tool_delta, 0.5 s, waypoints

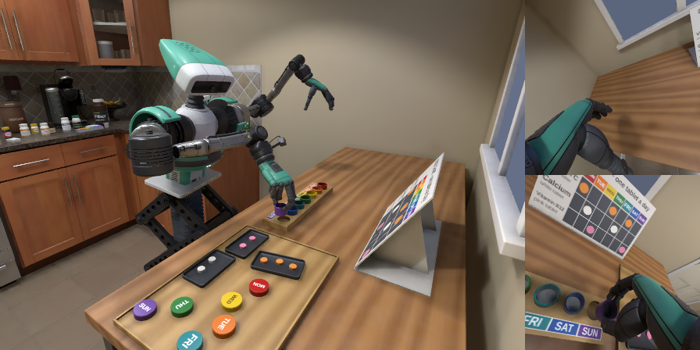R 58 386 802, 0 100 0, 67 0 -75, 32, tips 15 23 124, 24 70 125, 6 72 125, -10 43 56, -22 42 51. L 258 155 1334, 1 100 0, -100 1 1, 96, tips 15 12 123, 21 -106 124, 4 -106 125, -13 -107 122, -28 -104 102. Base. Camera 464, 0 34 94, 100 0 0

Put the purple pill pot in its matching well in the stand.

R513502519505499500485t500513498i499495499m500492498r500501500l501500500 L500500500 B500500500
